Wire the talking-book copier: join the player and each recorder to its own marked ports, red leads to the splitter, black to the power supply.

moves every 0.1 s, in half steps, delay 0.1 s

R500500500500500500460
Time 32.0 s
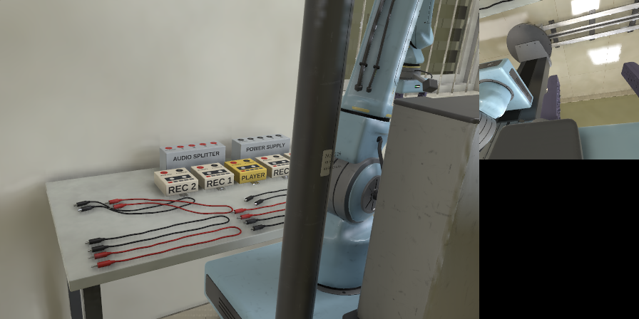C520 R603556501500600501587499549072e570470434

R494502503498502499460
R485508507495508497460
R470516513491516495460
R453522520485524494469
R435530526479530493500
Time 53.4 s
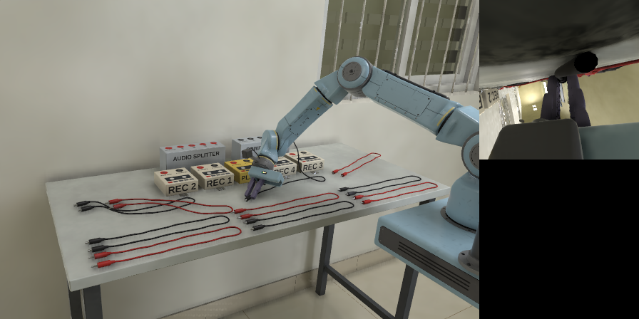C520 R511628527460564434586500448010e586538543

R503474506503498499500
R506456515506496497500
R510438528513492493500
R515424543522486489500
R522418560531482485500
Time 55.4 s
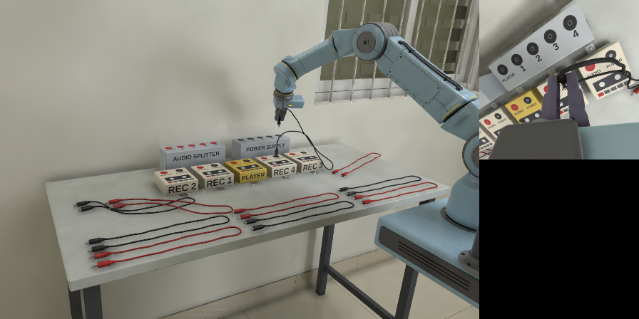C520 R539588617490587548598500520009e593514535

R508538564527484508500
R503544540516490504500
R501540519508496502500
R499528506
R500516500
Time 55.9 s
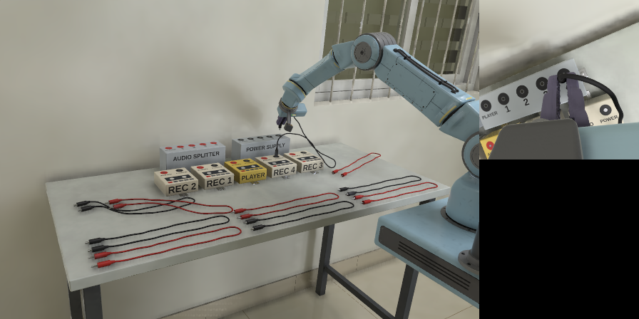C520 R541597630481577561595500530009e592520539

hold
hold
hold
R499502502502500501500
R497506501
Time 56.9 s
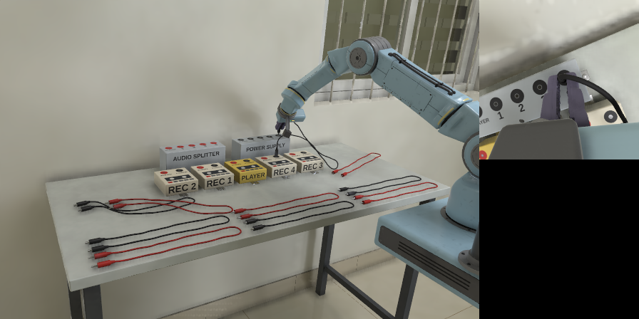C520 R541601630481576562595499530009e590523539

R500510500
R500512500
R500514500
R500516500
R500520500
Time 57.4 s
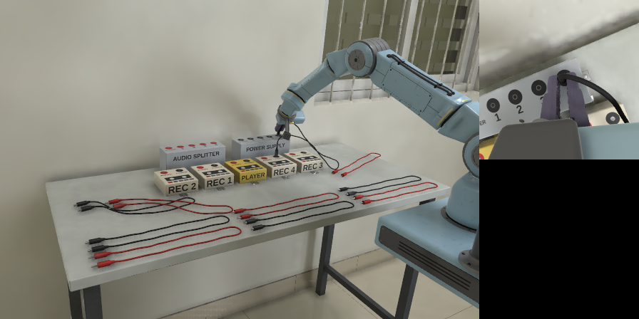C520 R540603630481575563595499530009e589524538

R500524500
R500526500
R500524500
R500528500
R500534500
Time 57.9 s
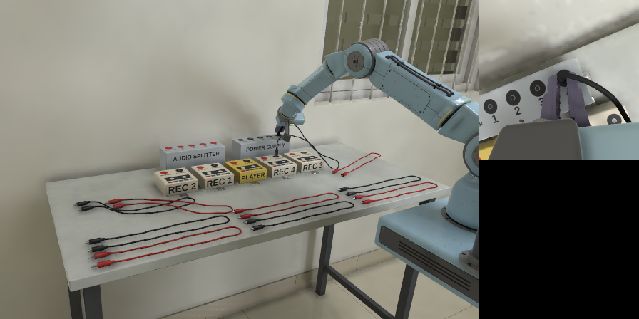C520 R540604630480575564595499530009e588525538

R500538500
R499504502498500499500
R499504502496500498500
hold
hold
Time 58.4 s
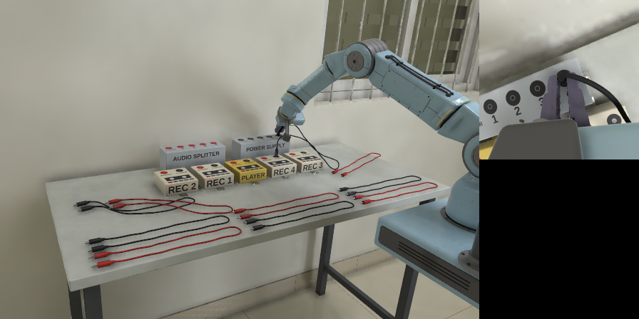C520 R540604630481575563595499530009e588525538

hold
hold
R500500500
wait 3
R500500500500500500511
hold
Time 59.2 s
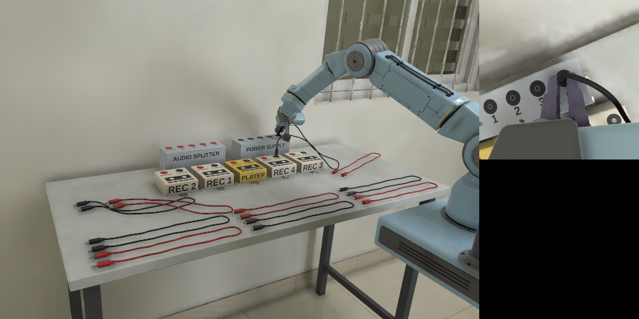C520 R540604630481575563595499530009e588525538

hold
hold
hold
R502498496498500499500
R502494492
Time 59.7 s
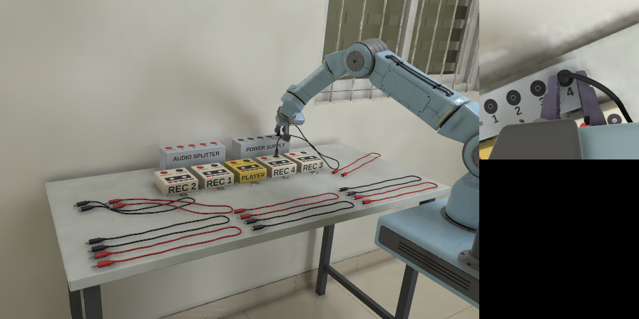C520 R540604630481575563595499530020e589524538

R504480484496502498500
R505466475494502499500
R511454467488506498500
R519450465481512494500
R530454466472520494500
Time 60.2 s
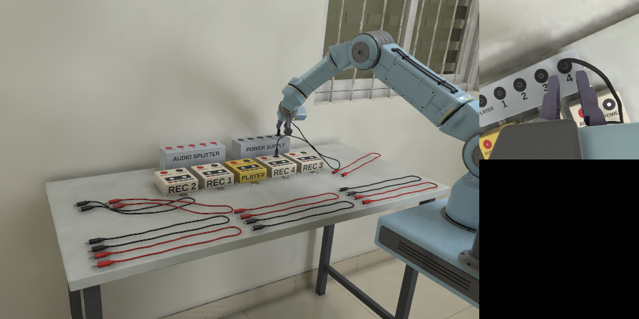C520 R542597625483579559596500528020e591517536

R540466469463524493500
R554482473458526493500
R562492475457528495500
R566500475454528497500
R571502475453528499500
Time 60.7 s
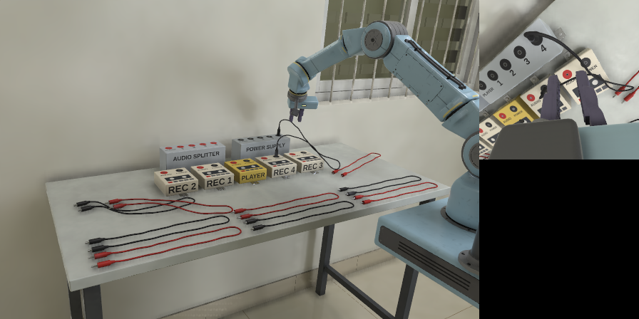C520 R554589616498594533600500506020e599512538

R573502474453528502500
R569502474454528505500
R566506475455528507500
R568510476454528509500
R565514477455528512500
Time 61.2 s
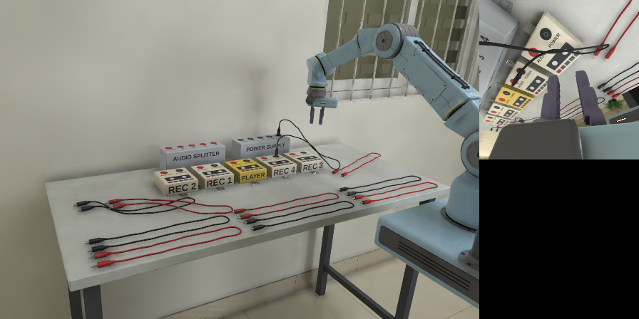C520 R572590609497600491598501480020e611513546

R561520476456528514500
R561526476456528514500
R557526479458528518500
R556528481459528521500
R556526481461526522500
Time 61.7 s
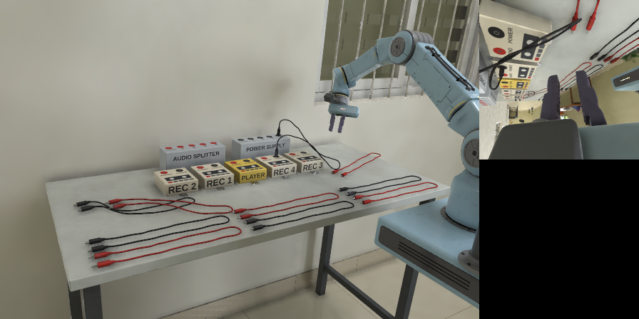C520 R590596602474585454588501452020e630520557

R550522484466524520500
R542516486473520517500
R528512490481516514500
R519508494488510509500
R509506496493504505500
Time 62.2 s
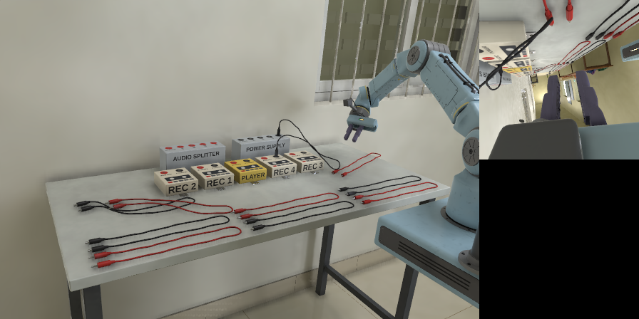C520 R601601598453566442578500437020e642525561

hold
R500500500
hold
hold
hold
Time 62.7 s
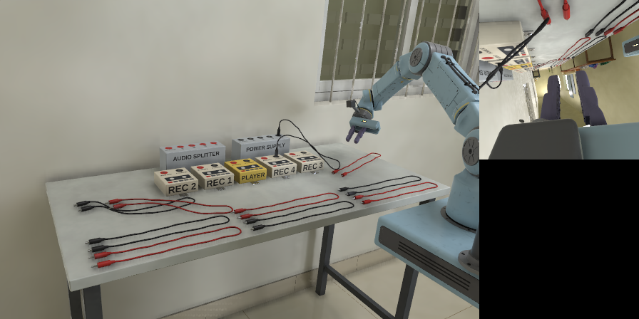C520 R602601598450563440577500436020e644526561

R498514492
R493532483501500498500
R488558468
R485576457503502499500
R483584456
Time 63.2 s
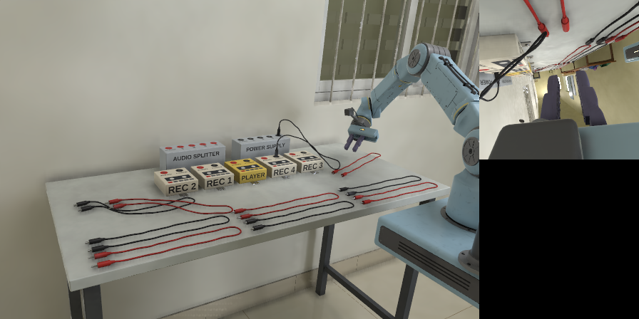C520 R600611593450563441577500436020e642527562

R484578462501500498500e492528510
R488564475501500498500
R493544487
R497526494
R499514497
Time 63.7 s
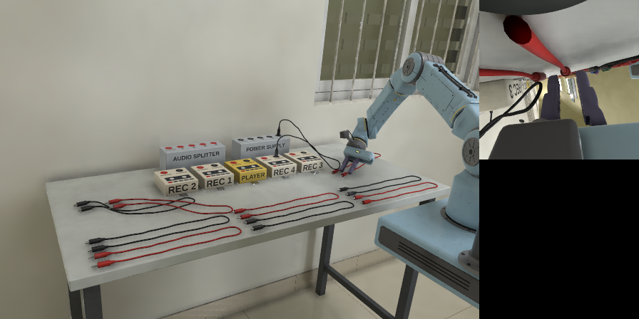C520 R597628586450564442576500435020e640534564

hold
hold
hold
R500500500500500500480
hold
hold
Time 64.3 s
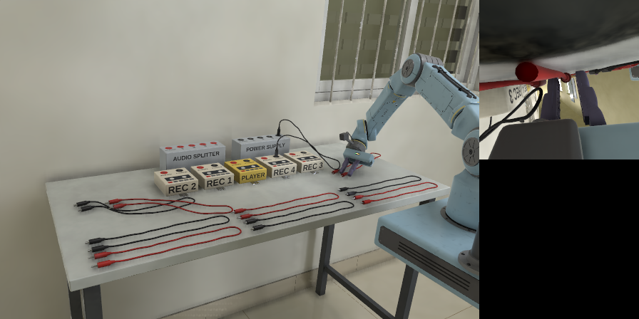C520 R597629586450565442576500435017e640534564

hold
hold
hold
R500496500
R497490501
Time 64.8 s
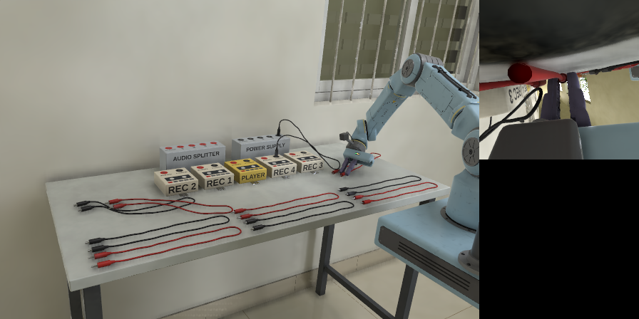C520 R597629586450565442576500435010e640535564

R496476500501500498500
R489460499505496496500
R482446499511492492500
R472436501516486488500
R463430500523482483500
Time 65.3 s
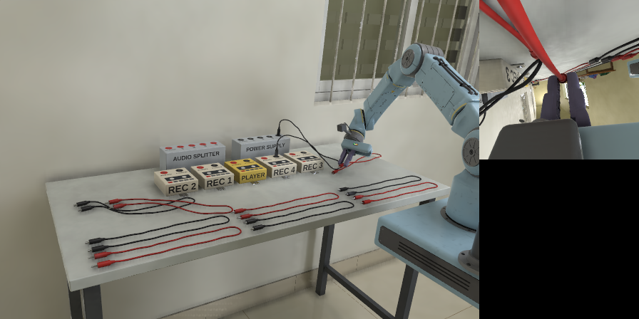C520 R594619586455570444579500438010e637527561

R452430501531476481500
R443436501537472479500
R437442502538472480500
R436446501540474481500
R432446504541472484500
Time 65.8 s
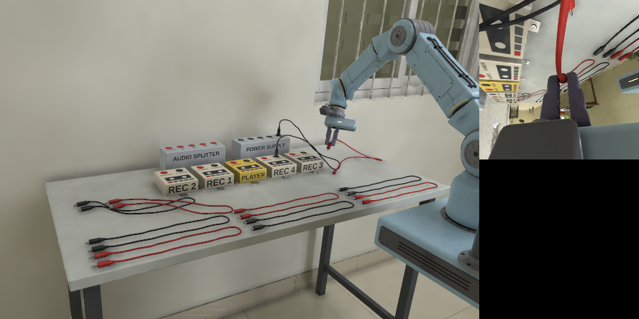C520 R579601586482591462591501459010e621510547

R427452504542472486500
R423458503542472486500
R421466502542474489500
R416476504544472495500
R413486505543472496500
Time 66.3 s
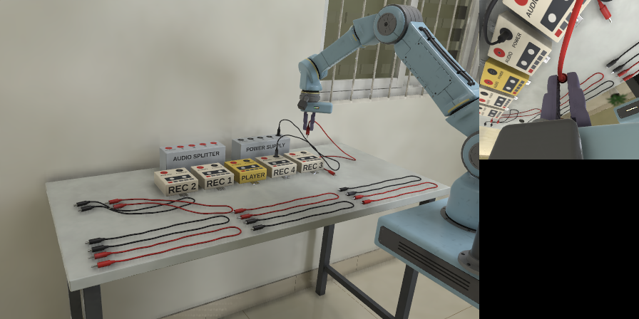C520 R556589587500600502599501487010e601501529

R410494506545472497500
R408502506546472500500
R412508507545472502500
R424522509543474505500
R440538510544474508500
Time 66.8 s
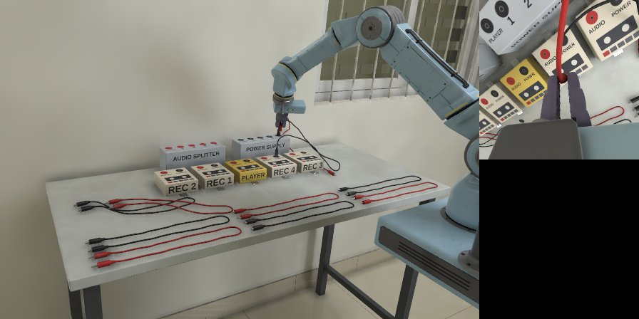C520 R534589589496592538599500511010e588503519

R461554513537476507500
R477568513530480507500
R492568511522486505500
R500558509514492503500
R503542506506496501500
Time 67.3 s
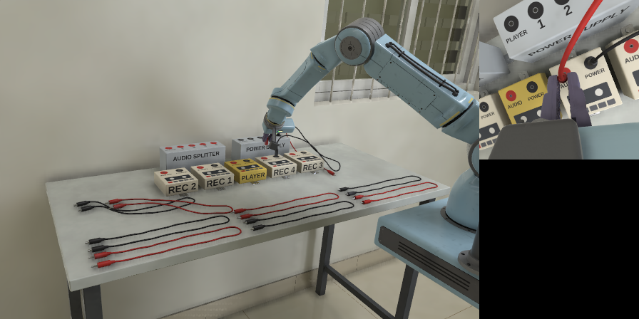C520 R526604592482578560596500529010e574512509

R503528504
R502514501
hold
hold
hold
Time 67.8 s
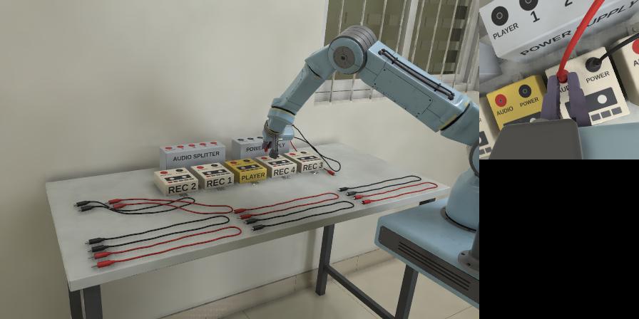C520 R526609592481577561595500530010e570517508

R500502500
R497506501
R495510502503500499500
R493510501
R494510499
R500510500
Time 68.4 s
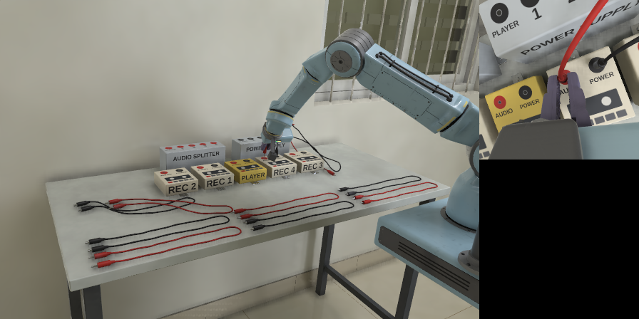C520 R525611592481576562595499530010e568520508

R500510500
R500512500
R500512500
R500512500
R500514500
